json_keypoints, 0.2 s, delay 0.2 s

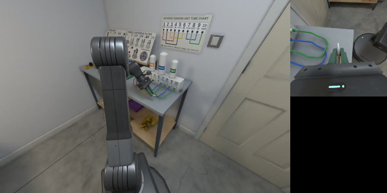R 430 -302 73, -49 -40 -78, -64 77 0, 12. Camera -89 -34 512, 72 -30 -62, -38 -92 0
{"arm": {"points": [488.8, -254.1, 166.3, 440.6, -314.8, 73.2, 420.0, -289.7, 73.2]}}

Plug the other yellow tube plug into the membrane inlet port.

{"arm": {"points": [507.1, -243.5, 177.6, 491.5, -318.6, 84.7, 472.6, -311.9, 84.7]}}
